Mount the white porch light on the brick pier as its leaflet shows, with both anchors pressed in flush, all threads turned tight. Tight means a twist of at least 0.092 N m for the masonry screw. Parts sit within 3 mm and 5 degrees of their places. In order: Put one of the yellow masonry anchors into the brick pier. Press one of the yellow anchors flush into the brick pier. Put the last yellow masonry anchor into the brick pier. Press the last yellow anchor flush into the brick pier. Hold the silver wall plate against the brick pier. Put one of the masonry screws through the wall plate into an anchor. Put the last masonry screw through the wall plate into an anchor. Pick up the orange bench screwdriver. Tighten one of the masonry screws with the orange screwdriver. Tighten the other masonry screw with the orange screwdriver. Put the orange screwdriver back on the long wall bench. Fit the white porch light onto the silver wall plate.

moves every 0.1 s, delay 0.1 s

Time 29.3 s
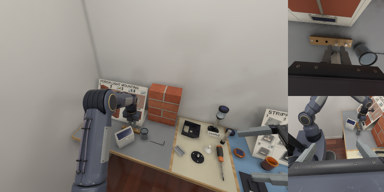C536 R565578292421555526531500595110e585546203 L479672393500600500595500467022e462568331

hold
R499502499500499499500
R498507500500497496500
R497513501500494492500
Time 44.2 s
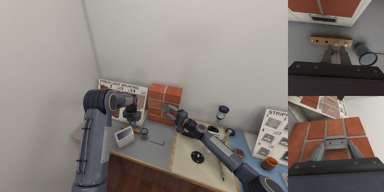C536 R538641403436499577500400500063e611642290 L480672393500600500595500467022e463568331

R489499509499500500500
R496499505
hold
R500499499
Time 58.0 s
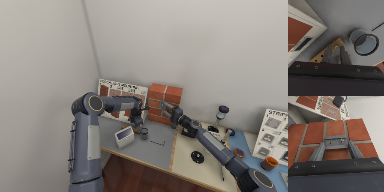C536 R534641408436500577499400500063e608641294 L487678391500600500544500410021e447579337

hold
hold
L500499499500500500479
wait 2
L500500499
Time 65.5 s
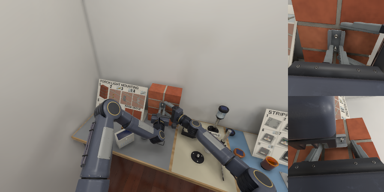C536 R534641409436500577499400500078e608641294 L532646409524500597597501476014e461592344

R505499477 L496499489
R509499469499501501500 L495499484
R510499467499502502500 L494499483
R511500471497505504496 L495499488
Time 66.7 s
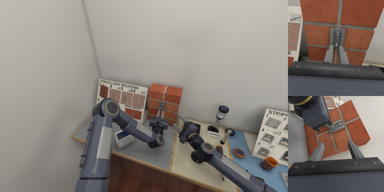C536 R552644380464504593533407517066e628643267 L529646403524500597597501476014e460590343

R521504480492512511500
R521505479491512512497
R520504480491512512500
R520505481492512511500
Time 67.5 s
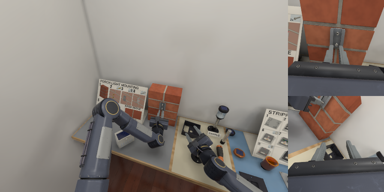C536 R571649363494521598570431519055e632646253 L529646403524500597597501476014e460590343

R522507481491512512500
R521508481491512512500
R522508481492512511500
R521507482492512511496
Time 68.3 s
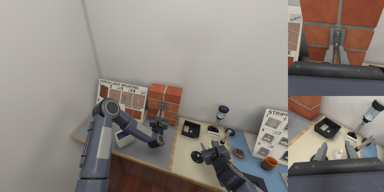C536 R591656347516548586593464503048e634647241 L529646403524500597597501476014e460590343

R521511484491512511500
R522512484491512511500
R522512485492512511500e499503491
R520514487492512511500
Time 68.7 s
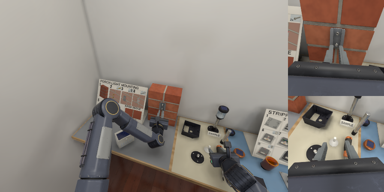C536 R601662340521562576597480489048e635647236 L529646403524500597597501476014e460590343

R520516489491512512500
R520518491491512512500
R519519493492512511500
R514515496494510508500
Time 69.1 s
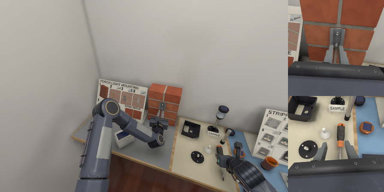C536 R610669336521575563596496473048e634648234 L529646403524500597597501476014e460590343

R506506498497504504500e498504503
R500501499499501501500
hold
hold
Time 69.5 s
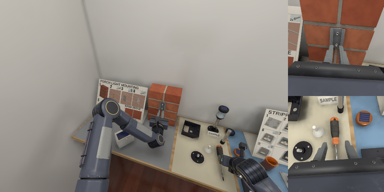C536 R612672335521579558594500467048e634649234 L529646403524500597597501476014e460590343

hold
hold
L498500499
hold
hold
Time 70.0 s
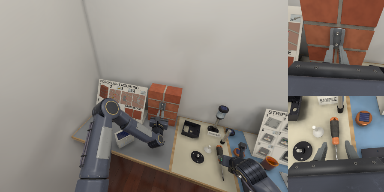C536 R612672335521579558594500467048e634649234 L529646403524500597597501476014e460590343

hold
R499507503
R500515506
R501517507
R501516506499500500500
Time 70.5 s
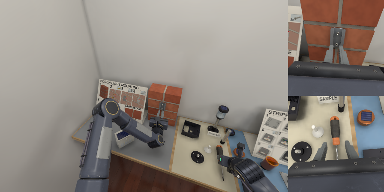C536 R613677337521579558594500467048e633651235 L529646403524500597597501476014e460590343

R500513504
R500510503e496509502
R501509503
R501508503
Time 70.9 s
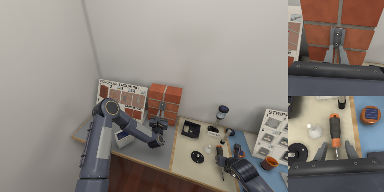C536 R613683339520579557594500467048e632654236 L529646403524500597597501476014e460590343

R500504501
hold
hold
R499499500500500500460
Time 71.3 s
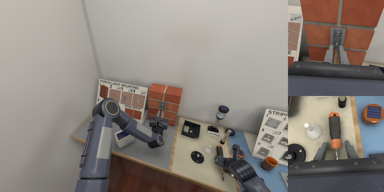C536 R613685340521579558594500467048e631655236 L529646403524500597597501476014e460590343

R499499500500500500460
R499499499500500500460
hold
hold
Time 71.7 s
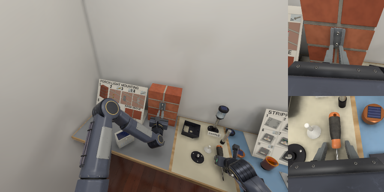C536 R613685340520579558594500467036e631655236 L529646403524500597597501476014e460590343

R500499500501500500464
hold
R499500499500500500500
hold
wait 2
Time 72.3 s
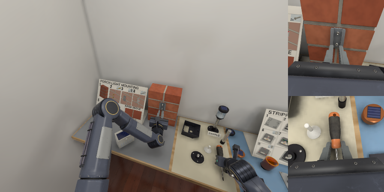C536 R613685340520579558594500467027e631655236 L529646403524500597597501476014e460590343

hold
R499486500 L498488497502504493503
R498472500500499500500 L496478495505507487507
R494465500500495498500e507482508 L493473494507508484500
R489467501501491497500 L493474494507508484503
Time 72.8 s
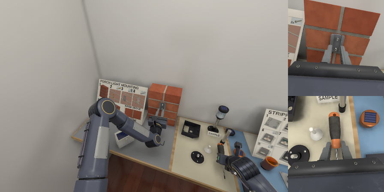C536 R612675340519579558595499470027e634650238 L528639401531490594594488467021e454589343

R483470502501487496500 L493475493506509485500
R478471503501484495500 L492475492506510486503e478499497
R475472504502482494500 L490476491506511486500e477501497
R473474503502482494500 L489477490506512486504
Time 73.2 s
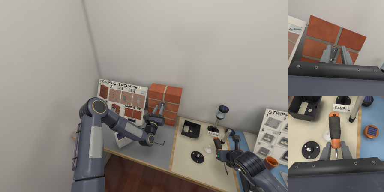C536 R604663342511577563599492492027e636641240 L525628398541474588583471453027e445588341

R471476503502482494500e502487510 L489478489506512487500
R470477503502482494500e501489512 L488480488505513488503
R469478503502482494500e501488513 L487481488504514489500
R469479503503482494500e500488514 L486482487504515490504
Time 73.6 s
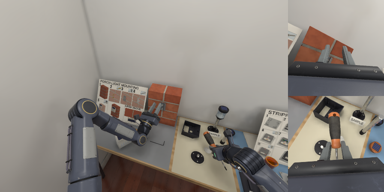C536 R591654343500574567597483519027e637636245 L520620393551460576566461436034e436587339

R468480503503482494500e500489514 L485483486504516491500
R468481503504483494500e497489517 L485485485504516493503
R467481503504483494500e498489516 L485486485503517494500
R467482503504483494500e496489519 L484487484502518495503
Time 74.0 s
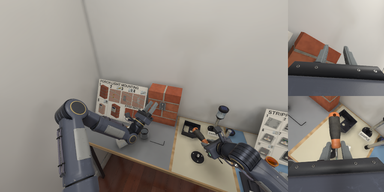C536 R577645345489571569586472542027e636631252 L514613387563450560544458420041e427585334

R467483503504483494500e495491520 L484489483501518497500
R467485504505483493500 L484491483501518498504
R468485504505483493500 L484493483500518500500
R467485504505483494500 L483495483499518502500
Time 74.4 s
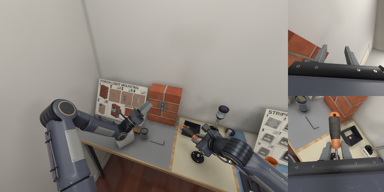C536 R563639347478568570570461560027e634625261 L507609380575448541519458411048e421580328

R466486504506483494500e491496522 L484497481498517504500
R465487505506483494500 L484500481497517505500
R466488505506484494500 L485502482496516506500
R466489506507484494500 L485505482495515508500
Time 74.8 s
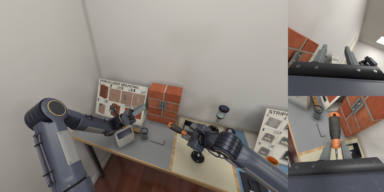C536 R548632349467565568548449572027e630621270 L500609372587456523500454411048e418573321

R466490506507484494500e488498522 L487509482494514510500
R467491507507484494500e486500523 L488513483494513511500
R466494509508484494500e486500522 L490516483493512511500
R466496510508484494500e486501521 L493518485493511512500
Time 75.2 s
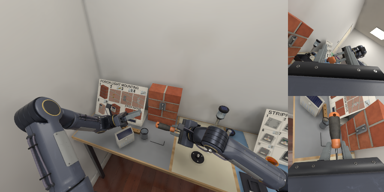C536 R533630353456561566524438574027e624621280 L494615365596472508491444418048e418569317

R467497511508484494500e483501522 L497520487493510513500
R471499511508485495500e485503518 L499523488493509514500
R482500507505491497500 L500525489492508515500
R494499501502497499500 L502523491492506514500
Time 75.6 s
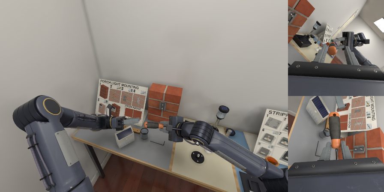C536 R521630358448559562505429571027e618621288 L493626360600493497493433426048e420567317

L502514494495504508500
R501499498 L501504497499502503500
hold
hold
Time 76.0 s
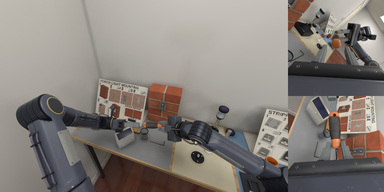C536 R521630357448558562504429570027e618621288 L494630359600500493495430429048e421567317

hold
hold
R501499499 L502499499
L503498498
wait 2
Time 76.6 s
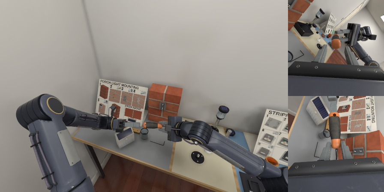C536 R521630358448558562504429570027e618621288 L494629359600500493495430429048e422567317

hold
L509501498500498500500
L518501497499497499500
L521500496
L521500497500499500500
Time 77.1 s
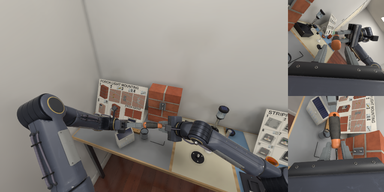C536 R521630358448558562504429570027e618621288 L499630358600499496496429430048e423567318

L521499498
L521499498
L521499498
L519499498
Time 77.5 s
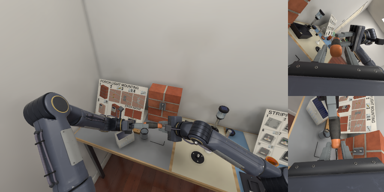C536 R521630358448558562504429570027e618621288 L508630358600499496497429430048e426567321

L512499498
hold
hold
L499500499500500500460
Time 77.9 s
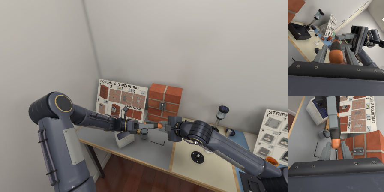C536 R521630358448558562504429570027e618621288 L513630358600500496497429430048e427567321

L500500499500500500460
L500499499500500500460
hold
L500499499501500500464
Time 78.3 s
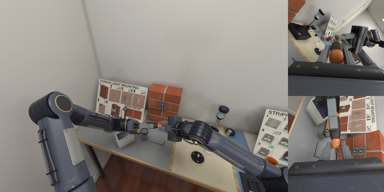C536 R521630358448558562504429570027e618621288 L512630358600500496497429430029e427567321

hold
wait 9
R501499498500500500521
hold
hold
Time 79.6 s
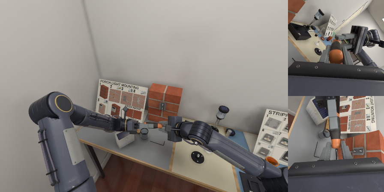C536 R521630357448558562504429570027e618621288 L513630358600499496497429429029e427567321

L499500499
R500500499
hold
R504494494
